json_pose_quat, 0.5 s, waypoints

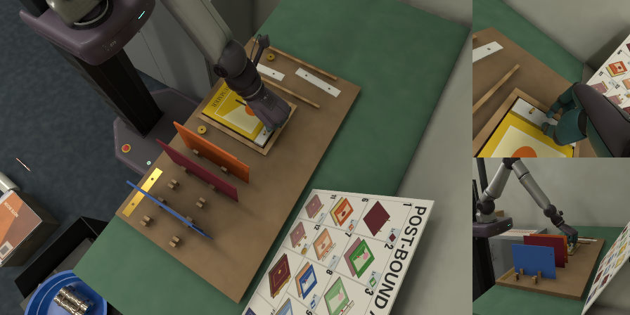R 622 40 51, -1 7 -100, 100 0 -1, 2, tips 15 34 124, 16 58 125, 7 45 64, -10 42 57, -22 41 52. Base. Camera 741 -293 702, -21 27 -94, 84 53 -4
{"arm": {"position": [0.622, 0.040, 0.051], "rotation": [0.027, -0.707, -0.707, -0.023], "gripper": 0.002, "thumb": [0.015, 0.034, 0.124], "index": [0.016, 0.058, 0.125], "middle": [0.007, 0.045, 0.064], "ring": [-0.010, 0.042, 0.057], "little": [-0.022, 0.041, 0.052]}, "base": [0.000, 0.000, 0.000]}

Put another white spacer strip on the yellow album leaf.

{"arm": {"position": [0.622, 0.040, 0.050], "rotation": [0.023, -0.707, -0.707, -0.023], "gripper": 0.000, "thumb": [0.015, 0.036, 0.123], "index": [0.016, 0.057, 0.124], "middle": [0.007, 0.045, 0.066], "ring": [-0.010, 0.042, 0.059], "little": [-0.022, 0.041, 0.054]}}
